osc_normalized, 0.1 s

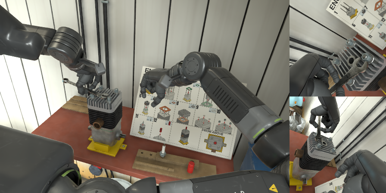R 455 -185 272, 13 23 -96, 48 84 26, 16, tips 15 25 124, 15 69 125, 7 43 74, -10 41 66, -21 40 59. L 451 35 252, 1 25 -97, -99 15 3, 2, tips 20 -33 107, 20 -56 108, 7 -45 62, -10 -43 56, -22 -41 51. Base. Camera -108 -326 633, 82 23 -52, 30 -95 5

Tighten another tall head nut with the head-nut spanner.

[0.000, 0.000, 0.000, 0.000, 0.000, 0.000, 0.66, 0.000, 0.000, 0.000, 0.000, 0.000, 0.000, 0.000, 0.000, 0.000, 0.000, 0.000, 0.000, 0.000, 0.000, 0.000, 0.003, -0.014, -0.009, 0.000, 0.000, 0.000, 1.00, 0.000, 0.000, 0.000, 0.000, 0.000, 0.000, 0.000, 0.000, 0.000, 0.000, 0.000, 0.000, 0.000, 0.000, 0.000, 0.000, 0.000, 0.000]
